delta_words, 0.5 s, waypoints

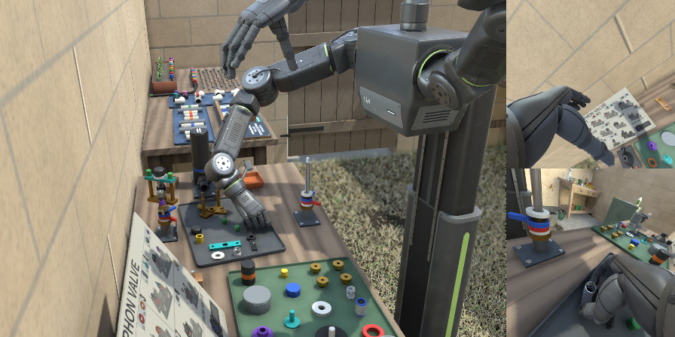R 11 663 1113, 32 93 20, 52 0 -85, 8, tips 14 24 91, 15 52 92, 6 37 62, -8 34 55, -17 32 50. L 8 139 683, 0 100 0, 96 0 28, 81, tips 13 10 103, 18 -89 104, 3 -90 105, -11 -90 102, -24 -88 86. Base. Camera 1522, -1 40 91, 100 3 0

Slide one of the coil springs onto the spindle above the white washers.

R right 1 up 7 close 8t500507497i501493496m500500495r500500497l500500498 L right 0 B500500500
